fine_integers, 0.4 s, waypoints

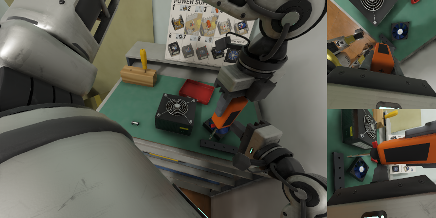R 393 59 178, 48 82 -31, 16 27 95, 0. L 362 77 248, -1 0 -100, 86 -50 -1, 42. Base. Head 44 51. Camera 95 53 507, 45 44 -78, 69 -72 0
39253,5863,17824,6090,22391,16269,0,36199,7718,24809,-27176,-15637,99,4185,0,0,0,7655,8894

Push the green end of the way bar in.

38444,5514,16850,6643,22691,16277,7,35804,8070,25526,-27178,-15799,3,3198,-14,7,-1,7641,8882
